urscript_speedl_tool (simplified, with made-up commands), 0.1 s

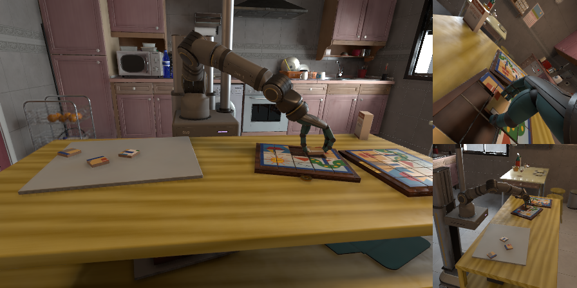R 300 237 649, 13 99 -2, 97 -14 -18, 41, tips 13 11 105, 18 64 106, 3 64 105. Base. Camera 1095, 1 33 94, 100 -2 0

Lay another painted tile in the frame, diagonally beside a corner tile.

speedl(in_tool([-0.008, -0.004, 0.018, -0.07, 0.11, -0.07]), a=5)
rq_move(172)
set_thumb([0.000, 0.000, 0.000])
set_index([0.000, 0.000, 0.000])
set_middle([0.000, 0.000, 0.000])
set_base([0.000, 0.000, 0.00])
